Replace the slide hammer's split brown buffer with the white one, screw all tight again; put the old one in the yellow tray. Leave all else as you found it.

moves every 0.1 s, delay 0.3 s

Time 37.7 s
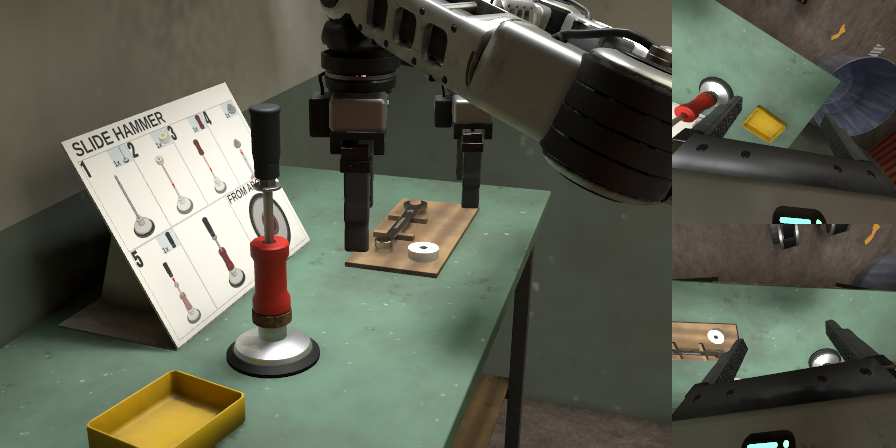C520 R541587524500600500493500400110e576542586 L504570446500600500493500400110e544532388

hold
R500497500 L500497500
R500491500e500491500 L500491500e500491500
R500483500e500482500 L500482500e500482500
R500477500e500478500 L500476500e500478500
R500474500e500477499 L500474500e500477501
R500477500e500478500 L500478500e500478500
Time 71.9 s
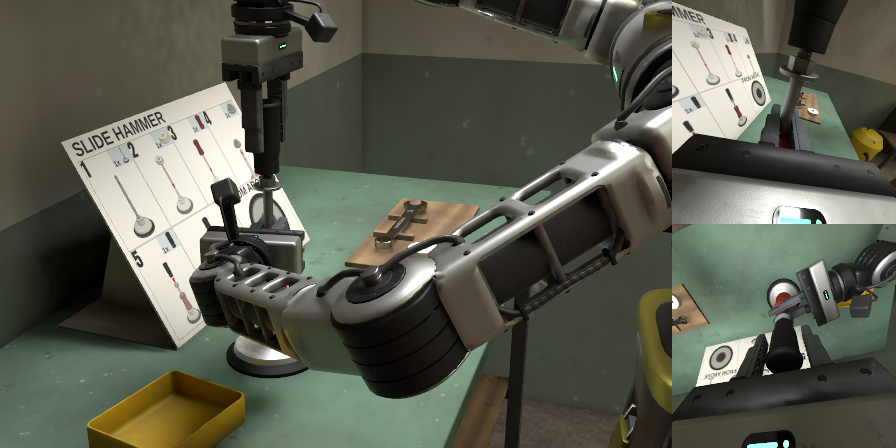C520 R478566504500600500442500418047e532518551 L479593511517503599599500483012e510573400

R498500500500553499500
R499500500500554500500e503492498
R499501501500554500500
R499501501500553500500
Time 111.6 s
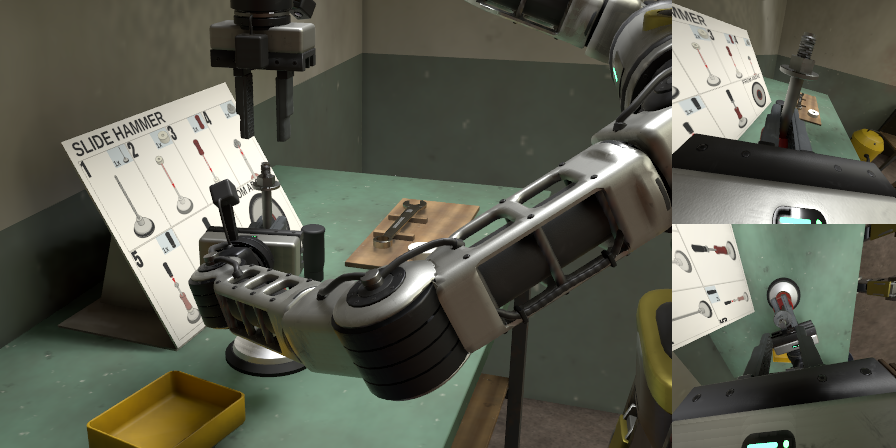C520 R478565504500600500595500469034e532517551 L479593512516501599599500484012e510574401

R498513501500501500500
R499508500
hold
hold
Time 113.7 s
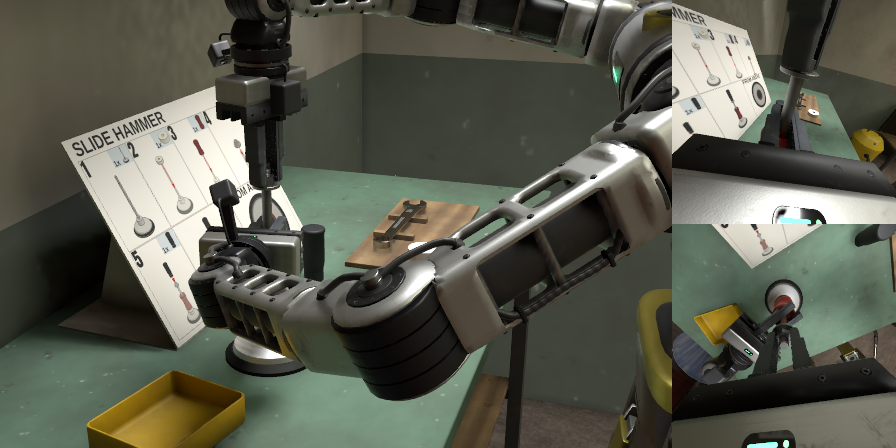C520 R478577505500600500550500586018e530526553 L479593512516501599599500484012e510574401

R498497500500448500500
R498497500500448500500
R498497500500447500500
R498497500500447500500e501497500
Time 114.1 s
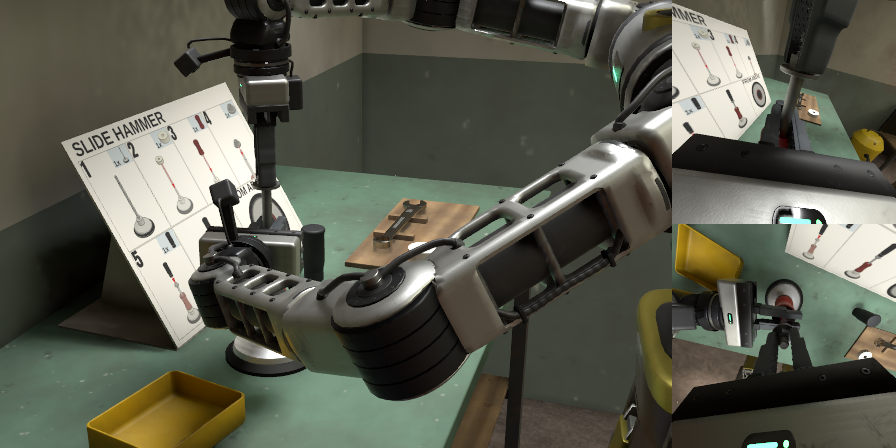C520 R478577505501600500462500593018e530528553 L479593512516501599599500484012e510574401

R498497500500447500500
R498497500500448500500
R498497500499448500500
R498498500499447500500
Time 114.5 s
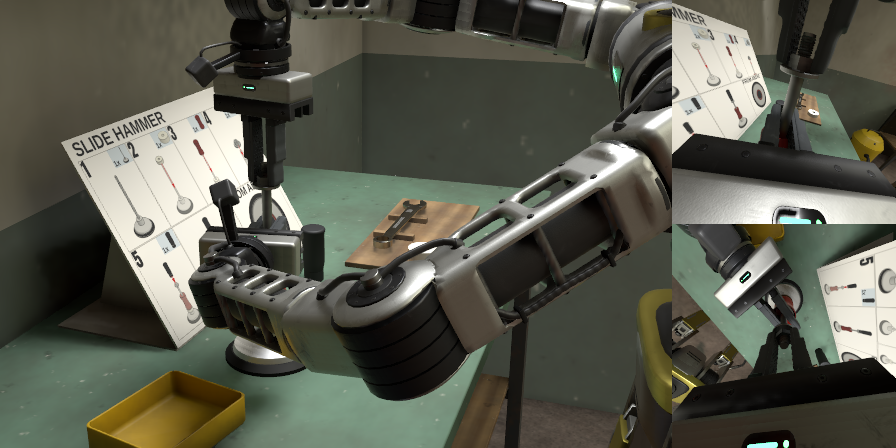C520 R478577505500600501407500537018e530528553 L479593512516501599599500484012e510574401

R498498500500447500500
R498498500500447500500
R498498500500447500500
R499498500500447500500
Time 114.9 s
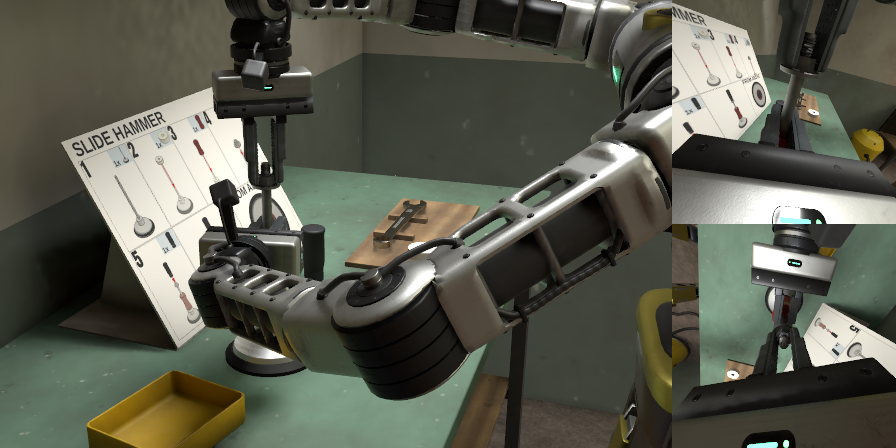C520 R478577505500600500409500459018e530530553 L479593512516501599599500484012e510574401

R499498500500448500500
R498498500500448500500
R498498500500447500500
R499498500500447500500
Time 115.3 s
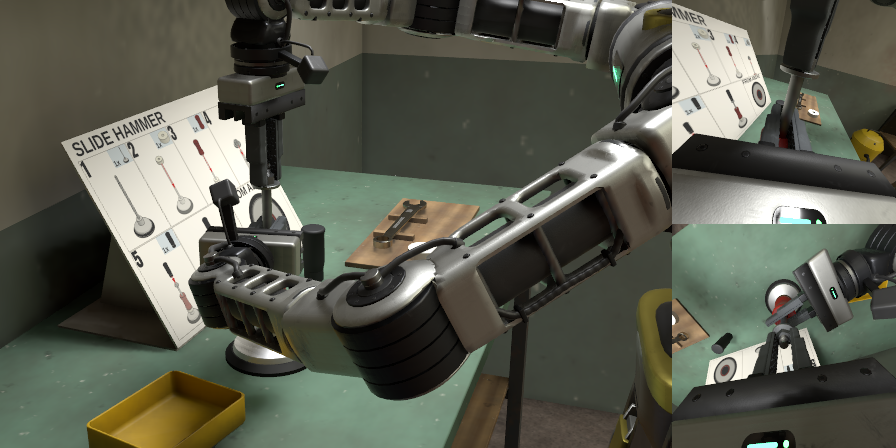C520 R478577505500600500467500406018e529531554 L479593512516501599599500484012e510574401

R499498500500459500500
R499498500500481500500
hold
hold
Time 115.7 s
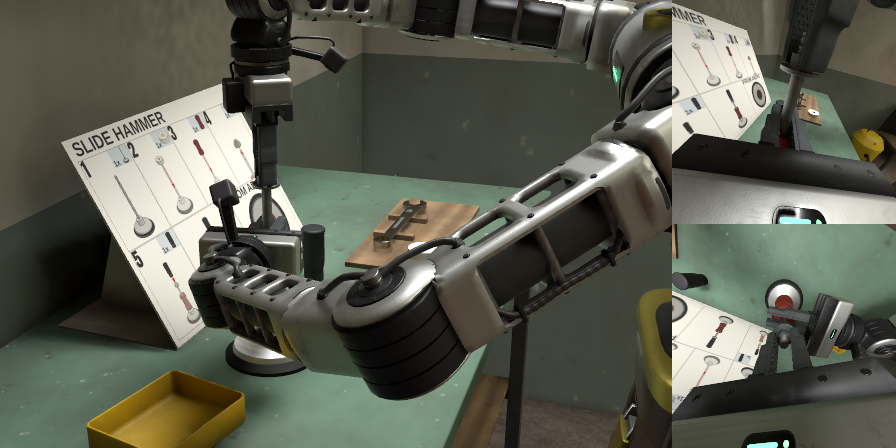C520 R478577505500600500543500410018e529531554 L479593512516501599599500484012e510574401

R498498500500500500523
hold
hold
hold
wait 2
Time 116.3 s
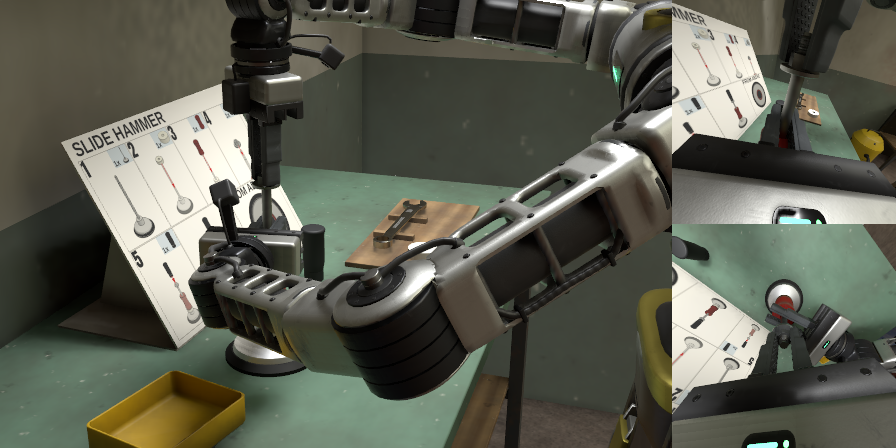C520 R478577505500600500551500414018e529531553 L479593512516501599599500484012e510574401

R500502501500503499500
R499502501500522500500
R499503500500542500500
R499503500500551500500
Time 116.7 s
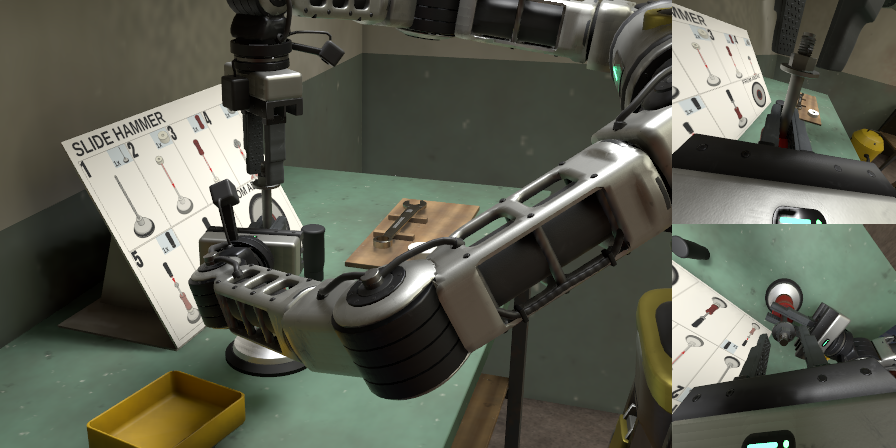C520 R477576504500600500551500414041e529531553 L479593512516501599599500484012e510574401

R499503500500553499500
R499502501499553500500
R499501501500552500500
R499500501500552500500
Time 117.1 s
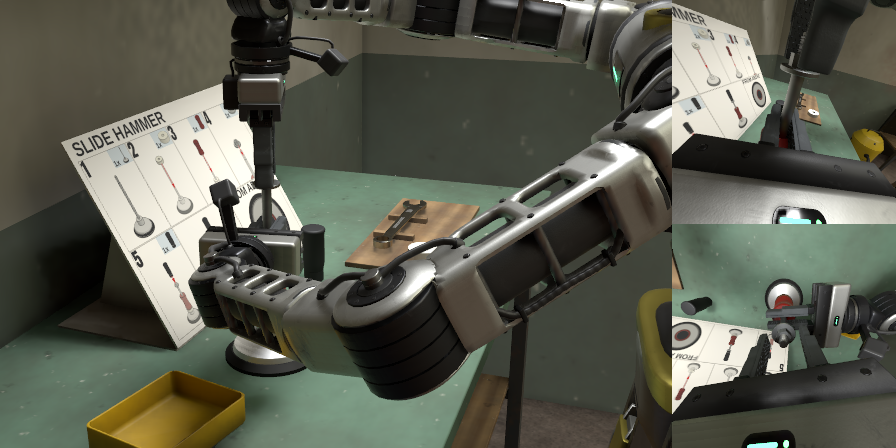C520 R477577504500600500480500402041e529531553 L479593512516501599599500484012e510574401

R499501499500552500500
R499501500499553500500
R498501500499553500500e501494500
R498500501500552500500
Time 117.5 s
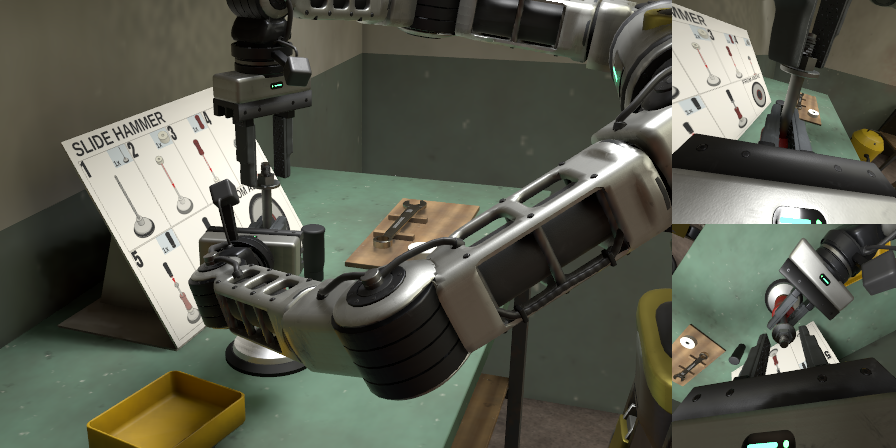C520 R478577505500600501416500446041e530530553 L479593512516501599599500484012e510574401

R499500500500552499500
R499501500500553499500
R499501500500553500500
R499501500500552500500
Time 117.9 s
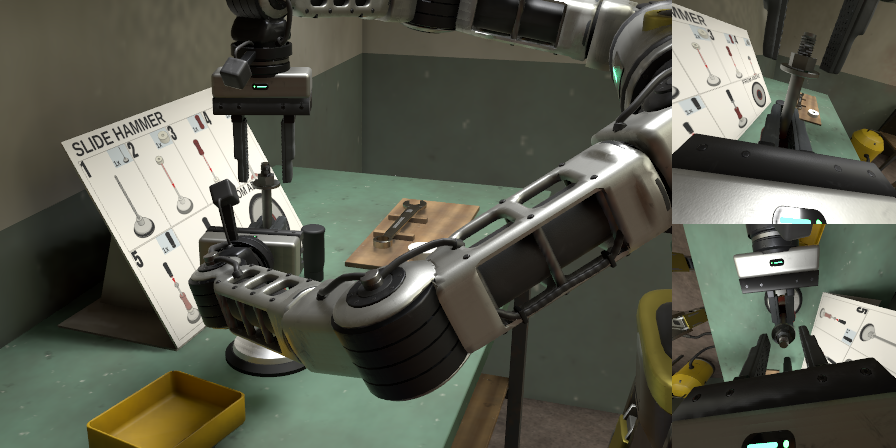C520 R478576505500600500403500523041e530528553 L479593512516501599599500484012e510574401

R498501501500552500500
R498501500500553500500
R499501500500553500500
R499501500500552500500
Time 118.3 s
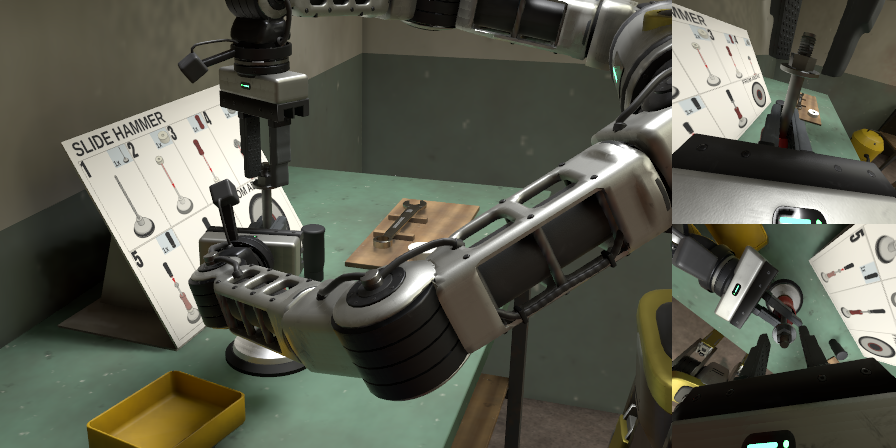C520 R478577505500600500441500581041e530527553 L479593512516501599599500484012e510574401

R499500501500552500500
R499500500500552500500
R498501500500553500500
R498501500500553500500
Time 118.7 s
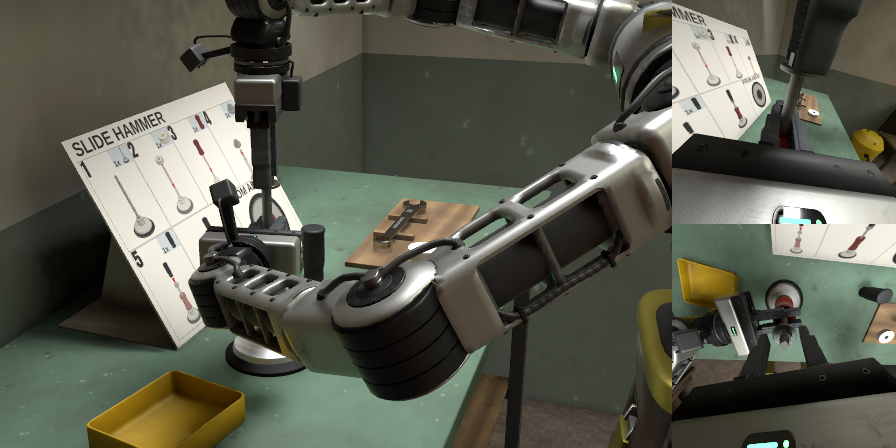C520 R478577504500600500527500596041e530526553 L479593512516501599599500484012e510574401

R499501501499552500500
R499501500499552500500
R499501500500549499500
R499501500500530499500
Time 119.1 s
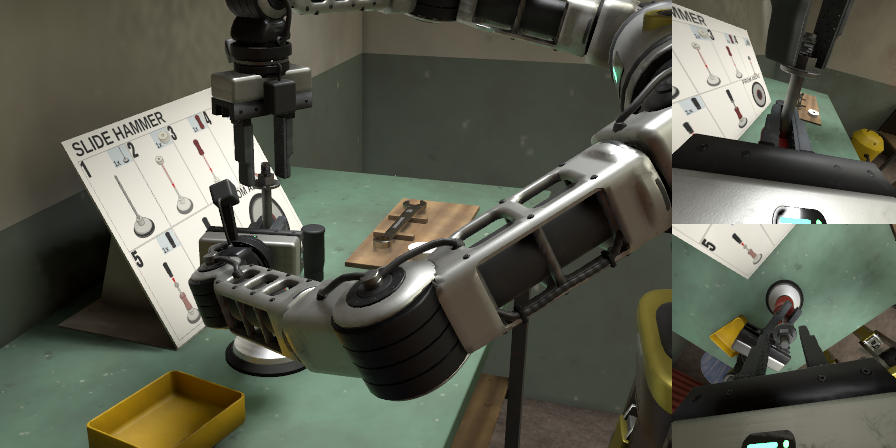C520 R478577504499600500588501547041e531524553 L479593512516501599599500484012e510574401

R499501501500510500500
hold
hold
R498501500500500499467
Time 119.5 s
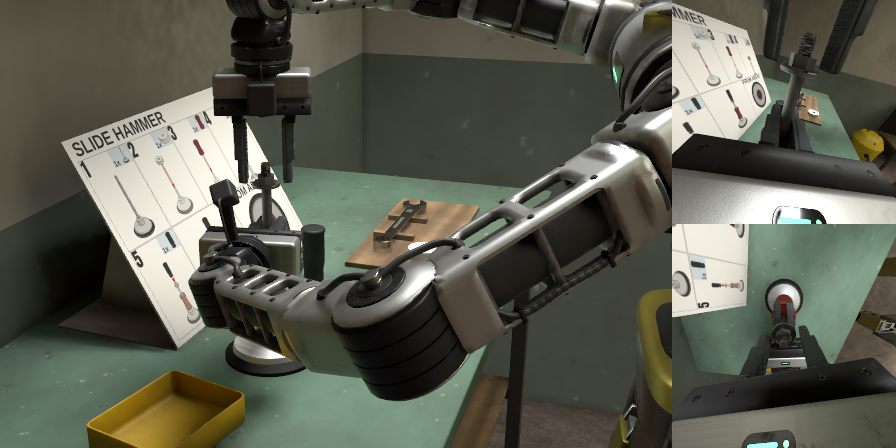C520 R478577505500600500600500502041e531523553 L479593512516501599599500484012e510574401

hold
hold
hold
R498501500500496500500
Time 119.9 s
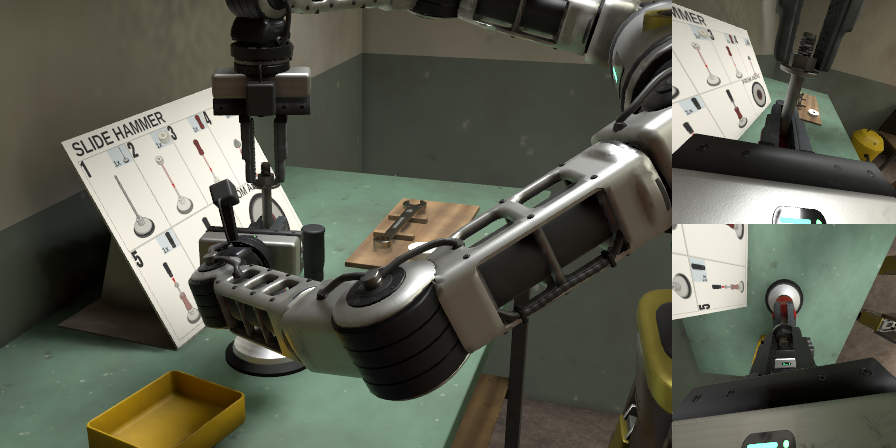C520 R478577505500600500600500501018e531523553 L479593512516501599599500484012e510574401

R498500500500477500500
R498499500500458500500
R499499500500449500500
R499498500500447500500
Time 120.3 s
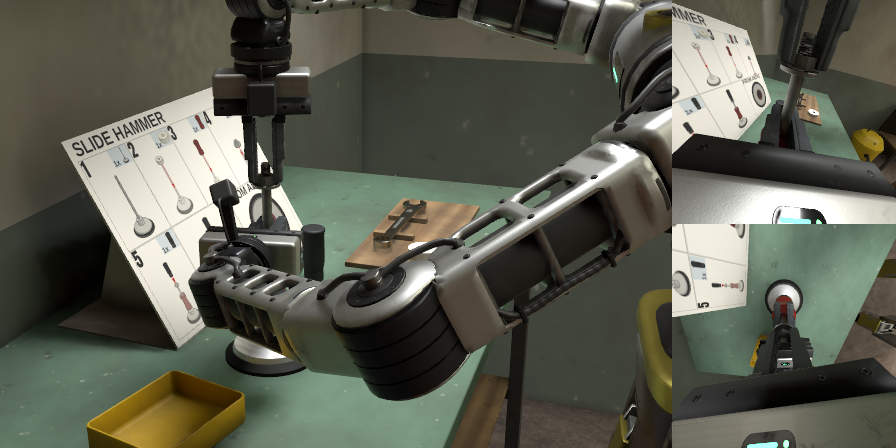C520 R478577505500600500599500517018e531524553 L479593512516501599599500484012e510574401

R499498500500447500500
R499498500500447500500
R499498500500447500500
R499498500500447500500
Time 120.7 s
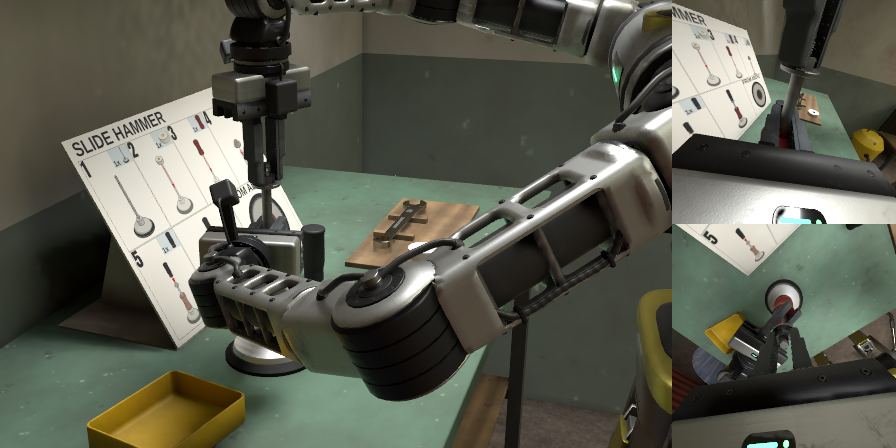C520 R478577505500600500557500582018e530526553 L479593512516501599599500484012e510574401

R499498500500448500500
R499498500500448500500
R499498500500447500500
R499498500500447500500
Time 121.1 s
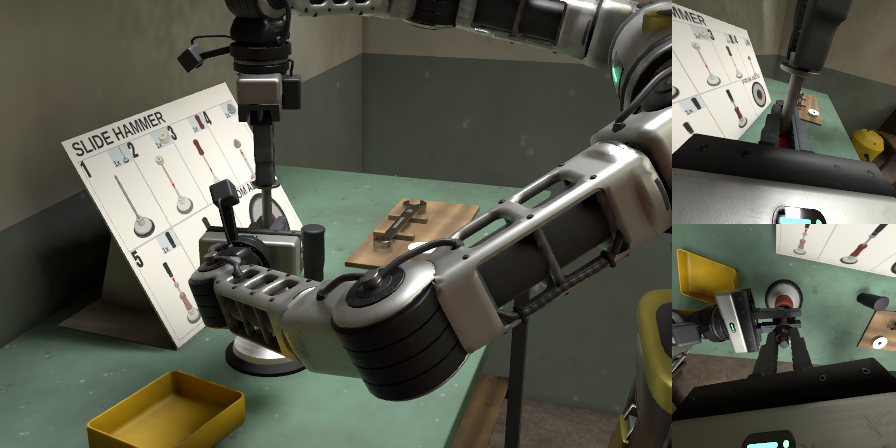C520 R478576505500600500481500598018e530527553 L479593512516501599599500484012e510574401

R499498500500447500500
R499498500500447500500
R499498501500447500500
R499498501500447500500
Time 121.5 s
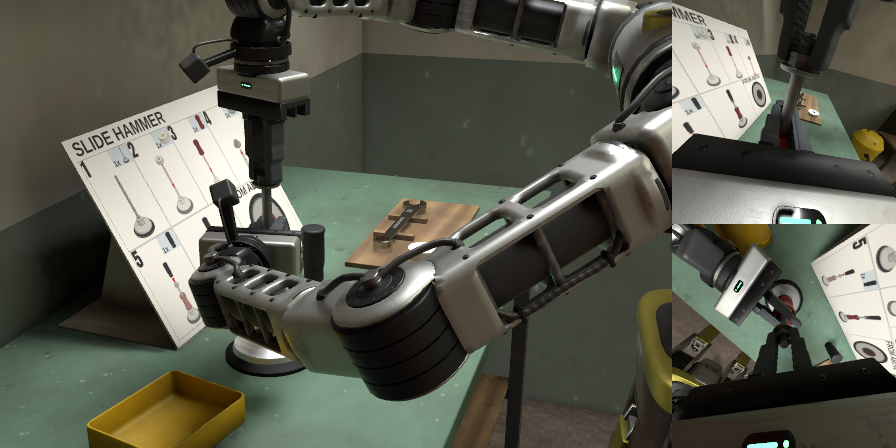C520 R478576504500600500421500562018e530528553 L479593512516501599599500484012e510574401

R498498501500447500500
R498498501500447500500
R498498500500447500500
R498498500500447500500
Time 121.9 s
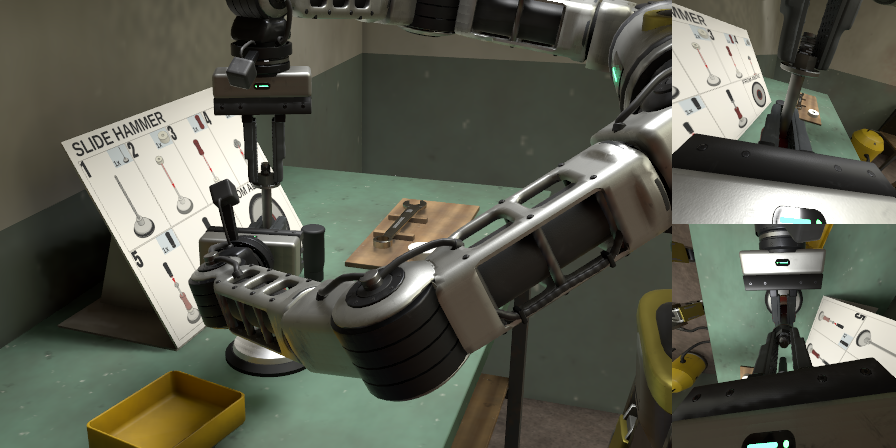C520 R478576504500600500403500475018e530530553 L479593512516501599599500484012e510574401

R498498500500448500500
R498498501500448500500
R498498500500447500500
R498498500500447500500
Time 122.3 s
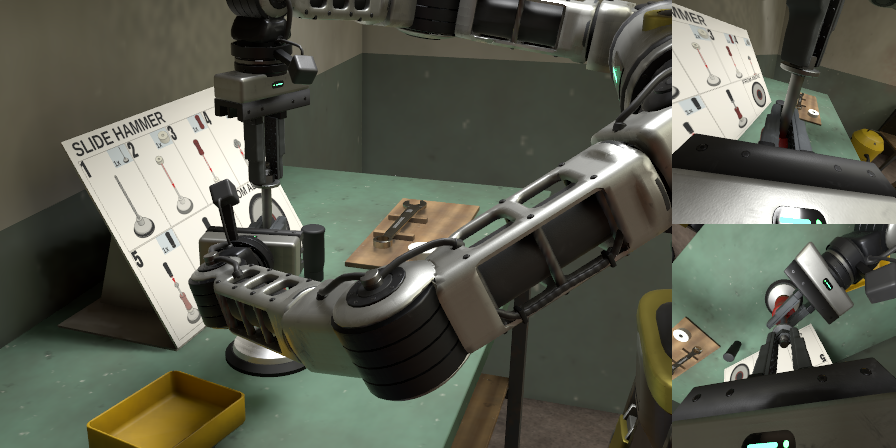C520 R478576504500600500451500413018e529531553 L479593512516501599599500484012e510574401

R498498500500447500500
R498498500500451500500
R498498500500470500500
R498498500500489500500
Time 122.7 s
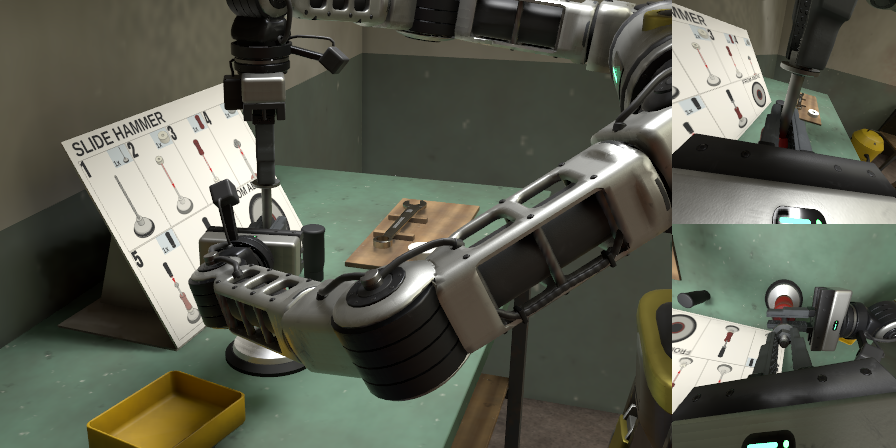C520 R478576505500600500519500402018e529531554 L479593512516501599599500484012e510574401

hold
hold
R498498500500501500523
hold
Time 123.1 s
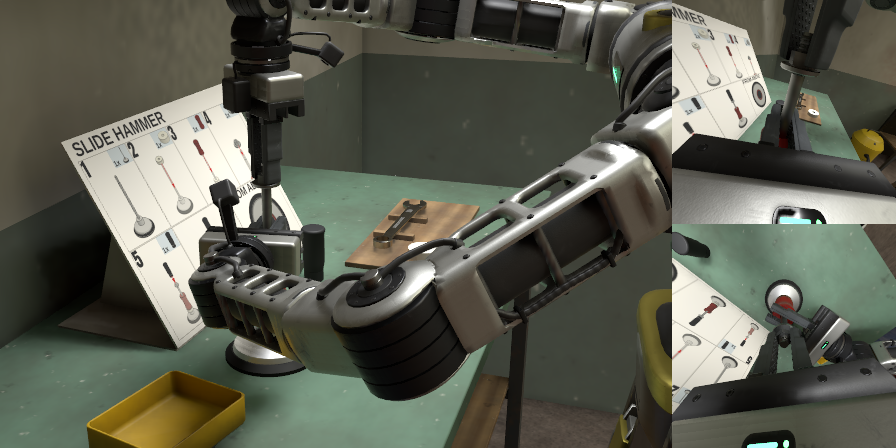C520 R478576505500600500554500416018e529532553 L479593512516501599599500484012e510574401

hold
hold
R499502500500504500500
R499503500500522500500
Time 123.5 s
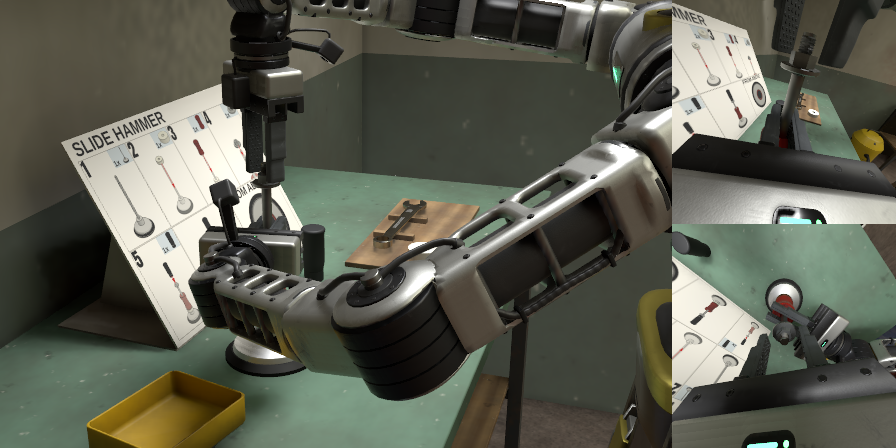C520 R477575504500600500554500416041e529531553 L479593512516501599599500484012e510574401

R499503501500542500500e501495501
R499503501500551500500
R499502500500552499500
R499501500499553499500
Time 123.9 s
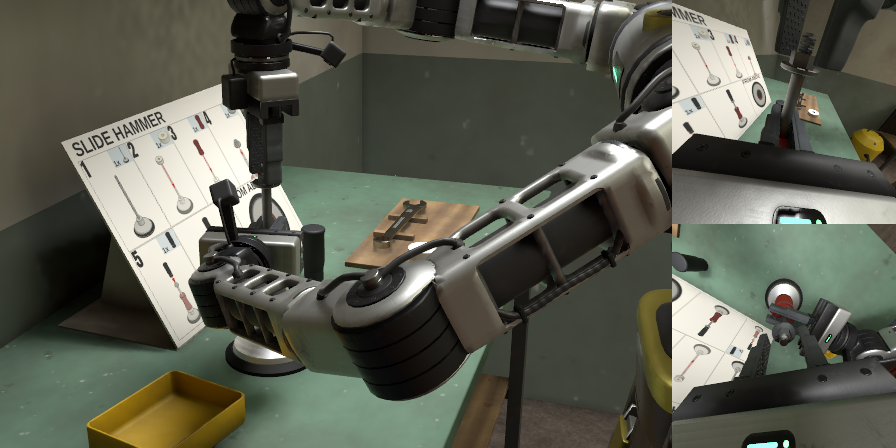C520 R477576504500600500533500405041e529531553 L479593512516501599599500484012e510574401

R499500500500553500500
R499501501500552500500
R498501500500552500500
R498501500500553500500
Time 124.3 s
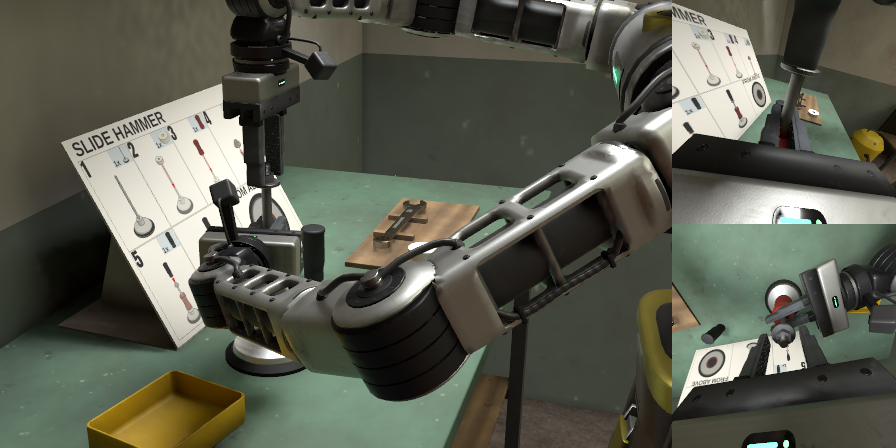C520 R478576505500600500446500416041e530530553 L479593512516501599599500484012e510574401

R499501500500553500500
R499501500500552500500
R499501501499552500500
R499501500499553500500
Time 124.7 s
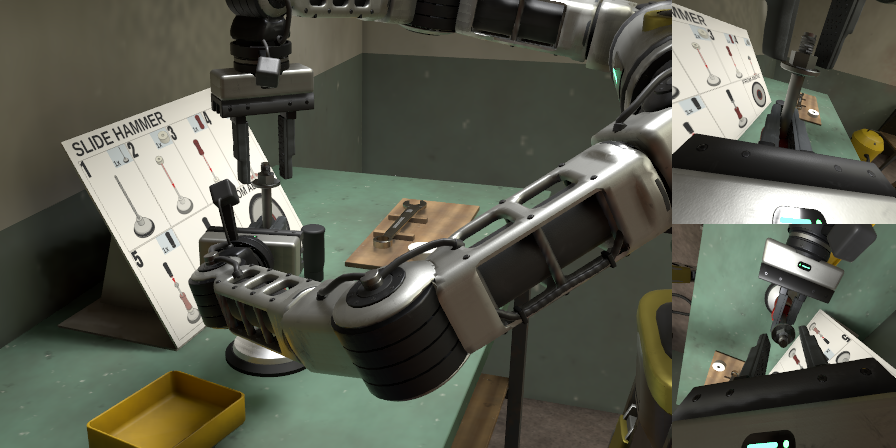C520 R477576504500600501404500471041e530529553 L479593512516501599599500484012e510574401

R499500501500553500500
R499500500500552499500
R498501500500552499500
R498501500500552500500
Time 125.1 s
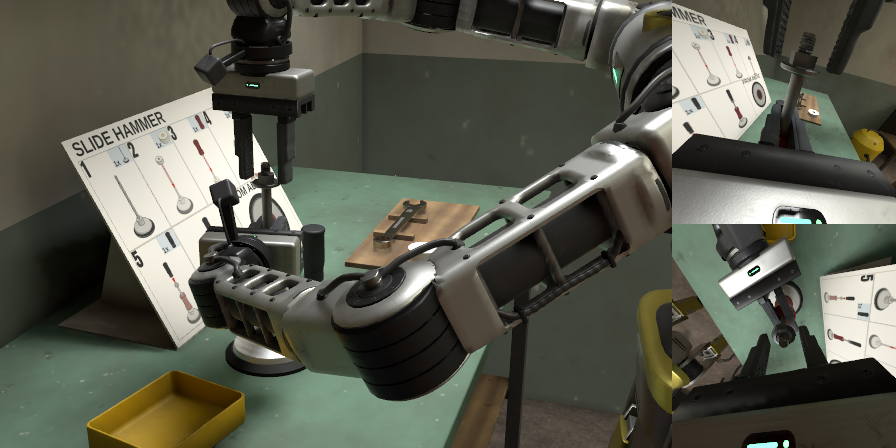C520 R478576505500600500413500549041e530528554 L479593512516501599599500484012e510574401

R499501500500553500500
R499501501500553500500
R499501500500552500500
R499501500500552500500
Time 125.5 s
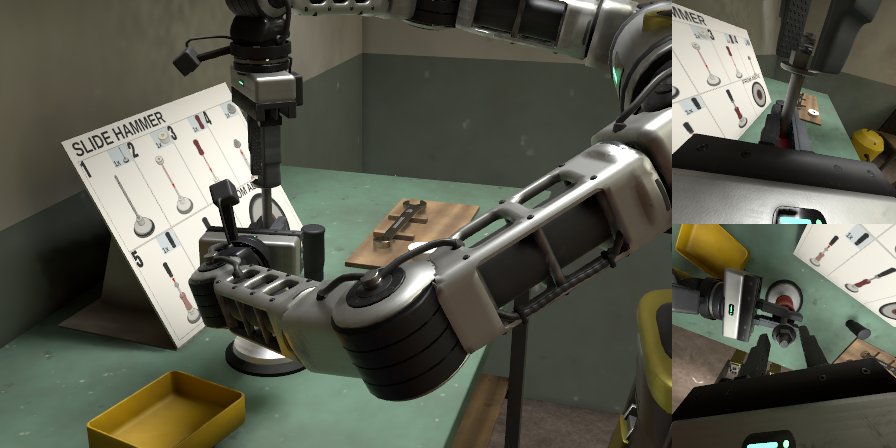C520 R478576504500600500475500597041e530527553 L479593512516501599599500484012e510574401

R499501500500553500500
R498500500500553500500
R498500501500552499500
R499501500499552499500
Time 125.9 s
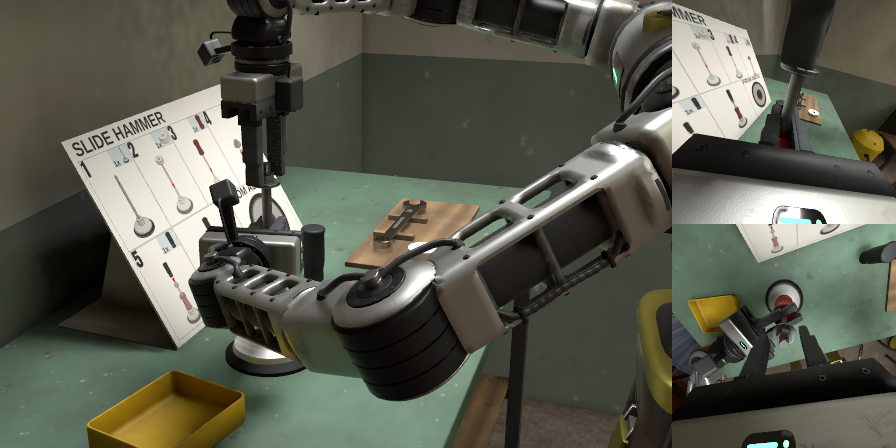C520 R478576504500600500552500585041e530526553 L479593512516501599599500484012e510574401

R499501500500549500500
R499501501500530500500
R499501500500510500500
hold
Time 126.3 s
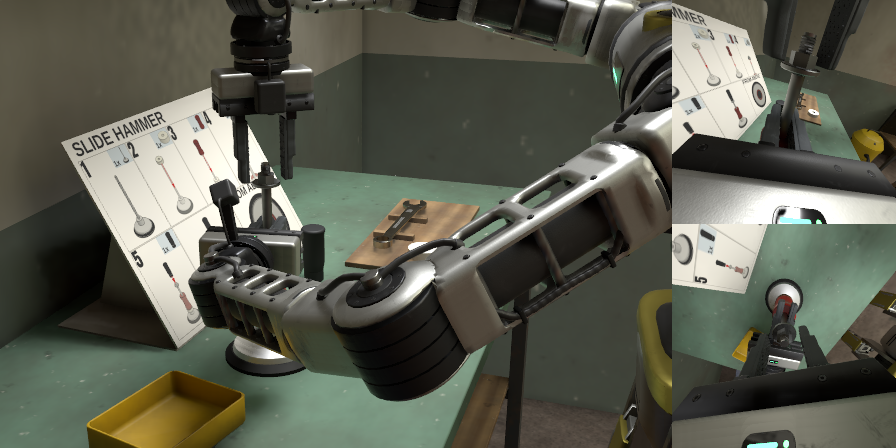C520 R478576504500600500598500522041e531524553 L479593512516501599599500484012e510574401

hold
R498501500500500500467
hold
hold
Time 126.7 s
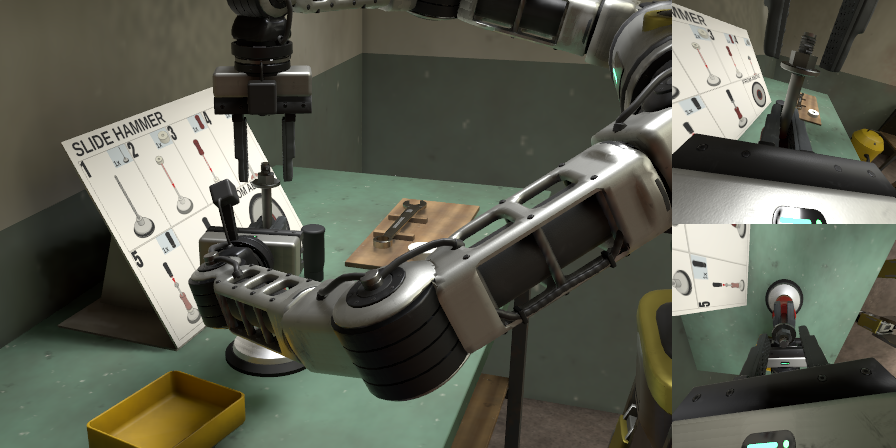C520 R478576505500600500600500504041e531524553 L479593512516501599599500484012e510574401

hold
R498501500500496499500
R498500500500477499500
R499499501500458500500
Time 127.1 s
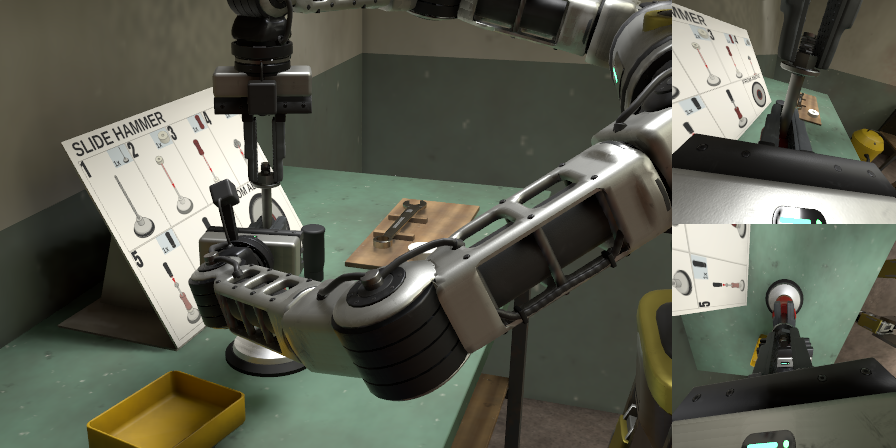C520 R478576504499600500600500504018e531524553 L479593512516501599599500484012e510574401

R498499501500449500500
R498498500500448500500
R498498500500448500500
R498498500500447500500
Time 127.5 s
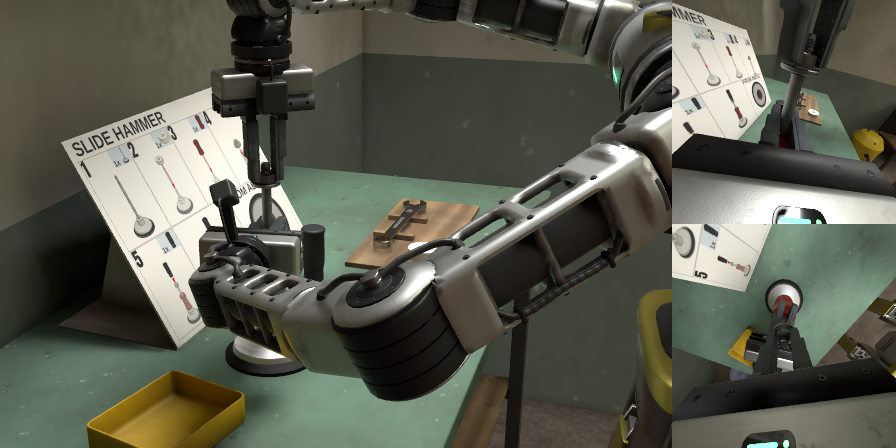C520 R478576504500600500589500546018e531525553 L479593512516501599599500484012e510574401

R498498500500447500500
R498498500500448500500e500499500
R498498500500448500500
R498498500500447500500
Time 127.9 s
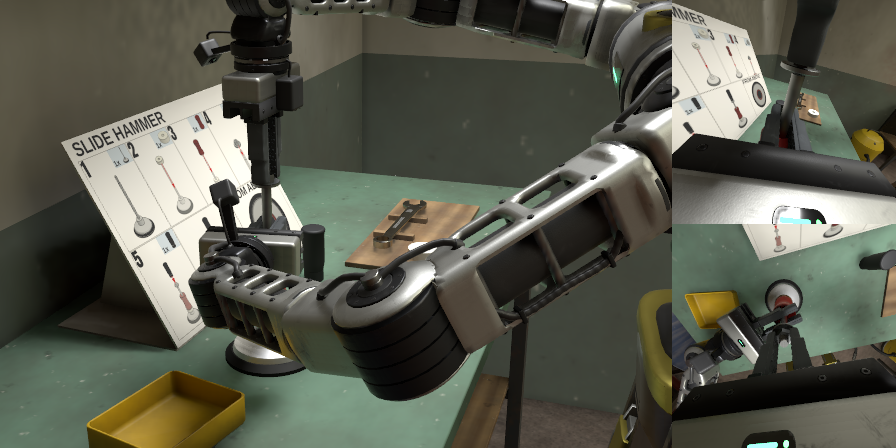C520 R478576505500600500519500598018e530527553 L479593512516501599599500484012e510574401

R498498500500447500500
R498498500500448500500
R498498500500448500500
R498498500500448500500
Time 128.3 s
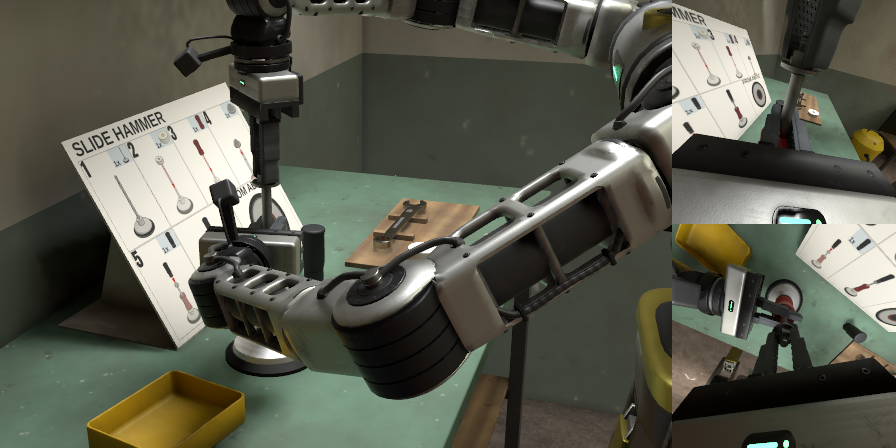C520 R478576505500600500451500587018e530527553 L479593512516501599599500484012e510574401

R498498500500447500500
R498498500500447500500
R498498500500448500500
R499498500500448500500
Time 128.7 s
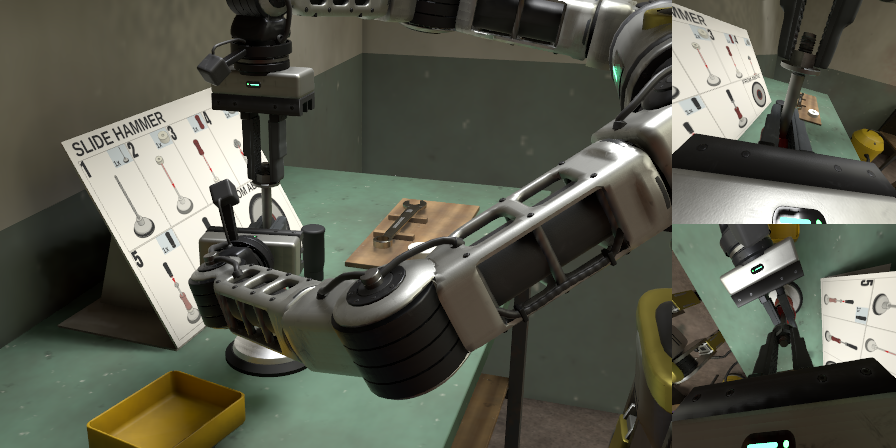C520 R478576505500600500403500525018e530528553 L479593512516501599599500484012e510574401

R499498500500447500500
R499498500500447500500
R499498500500448500500
R499498500500448500500
